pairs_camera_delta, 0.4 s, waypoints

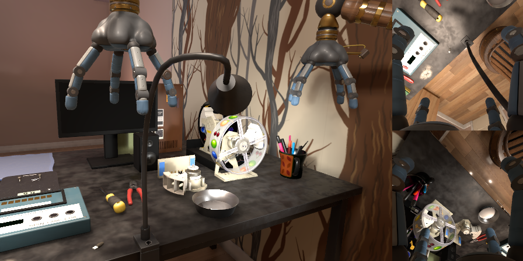R 391 -98 873, -3 98 19, -87 6 -49, 195, tips 0 -110 179, 109 0 179, 0 109 179, -109 0 179. L -152 -65 600, -3 98 19, 87 -6 49, 195, tips 0 110 179, 110 0 179, 0 -110 179, -110 0 179. Camera 383, 3 -98 -19

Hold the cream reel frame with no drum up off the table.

R: position x=-9 y=+4 z=-1 rotation rx=-0.2 ry=-0.8 rz=+0.4 grip=-18 thumb thumb_x=+0 thumb_y=+12 thumb_z=+0 index index_x=-12 index_y=+0 index_z=+0 middle middle_x=+0 middle_y=-12 middle_z=+0 ring ring_x=+12 ring_y=+0 ring_z=+0 | L: position x=-32 y=+0 z=+5 rotation rx=+1.4 ry=+5.7 rz=+6.9 grip=-18 thumb thumb_x=+0 thumb_y=-12 thumb_z=+0 index index_x=-12 index_y=+0 index_z=+0 middle middle_x=+0 middle_y=+12 middle_z=+0 ring ring_x=+12 ring_y=+0 ring_z=+0
